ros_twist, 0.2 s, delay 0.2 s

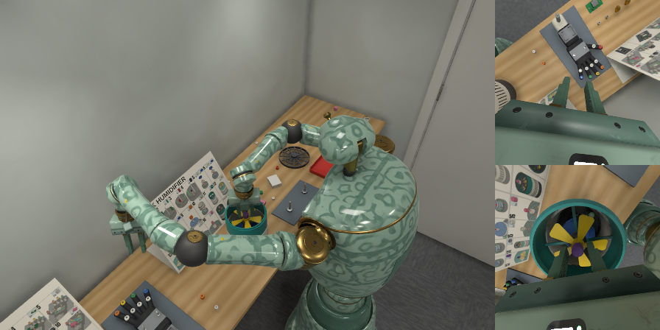R 383 131 210, 2 0 -100, -76 -64 -2, 35. L 519 503 320, -22 26 -94, 74 67 1, 28. Base. Camera -170 737 1251, 47 -54 -69, -79 -61 -6

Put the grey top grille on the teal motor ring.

right_twist: {linear: {x: 0.003, y: 0.001, z: 0.028}, angular: {x: 0.00, y: 0.00, z: 0.00}}
right_gripper: {position: 0.032}
left_twist: {linear: {x: 0.000, y: 0.000, z: 0.000}, angular: {x: 0.00, y: 0.00, z: 0.00}}
left_gripper: {position: 0.028}
cmd_vel: {linear: {x: 0.000, y: 0.000}, angular: {z: 0.00}}
